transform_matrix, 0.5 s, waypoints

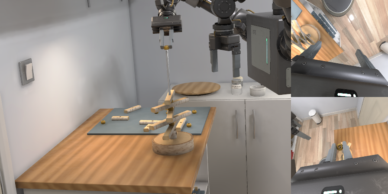R 504 62 398, 17 69 -70, 97 -23 0, 21. L 341 259 322, 0 0 -100, -34 94 0, 110. Base. Camera 702 1667 611, -6 -97 -24, -99 9 -8
right matrix: 0.157 0.974 0.166 0.504 0.684 -0.228 0.693 0.062 0.713 0.004 -0.702 0.398; gripper: 0.021
left matrix: -0.940 -0.342 0.003 0.341 -0.342 0.940 -0.004 0.259 -0.001 -0.005 -1.000 0.322; gripper: 0.110
base: 0.000 0.000 0.000

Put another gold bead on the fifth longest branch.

right matrix: 0.157 0.974 0.165 0.505 0.684 -0.228 0.693 0.062 0.712 0.004 -0.702 0.285; gripper: 0.000
